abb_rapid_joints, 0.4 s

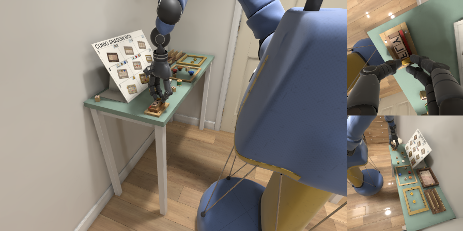R joints 141 12 -129 132 -41 20 -129, 526 -1 850, 3 -1 -100, 88 -48 3, 13, tips 0 -19 176, 15 20 178, -15 12 176. Torso joints 471. Base. Camera 204 686 1258, 29 -78 -56, -93 -36 1
MoveAbsJ [140.5,11.8,-128.8,132.2,-41.3,20.5,-129.2], vmax, fine, tool0;
g_MoveTo 12.8;
Set_thumb [0.0,-18.8,175.5];
Set_index [15.2,20.4,178.2];
Set_middle [-15.2,12.5,176.2];
Set_torso [471.1];
Set_base [0.0,0.0,0.0];

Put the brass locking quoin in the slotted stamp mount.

MoveAbsJ [140.5,11.8,-128.8,132.2,-41.4,20.4,-129.1], vmax, fine, tool0;
g_MoveTo 14.3;
Set_thumb [0.0,-20.9,175.6];
Set_index [15.2,22.5,178.3];
Set_middle [-15.2,14.4,176.2];
